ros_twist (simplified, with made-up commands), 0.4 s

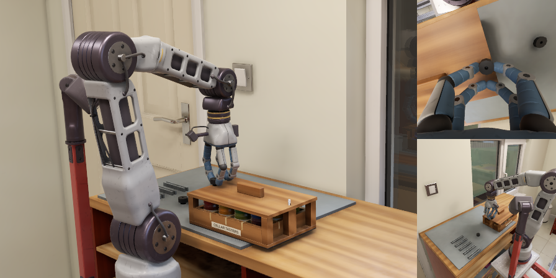R 592 64 110, 0 0 -100, 15 99 0, 20, tips 18 -18 147, 18 19 147, -18 6 142, -18 -6 142. Base. Camera -418 -1314 601, 56 80 -22, 81 -58 -5

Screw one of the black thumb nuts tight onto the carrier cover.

twist: {linear: {x: -0.021, y: -0.028, z: 0.000}, angular: {x: 0.02, y: 0.00, z: -2.08}}
gripper: {position: 0.006}
thumb: {thumb_x: 0.000, thumb_y: -0.002, thumb_z: 0.003}
index: {index_x: 0.000, index_y: 0.005, index_z: 0.003}
middle: {middle_x: 0.000, middle_y: 0.005, middle_z: 0.003}
ring: {ring_x: 0.000, ring_y: -0.005, ring_z: 0.003}
cmd_vel: {linear: {x: 0.000, y: 0.000}, angular: {z: 0.000}}
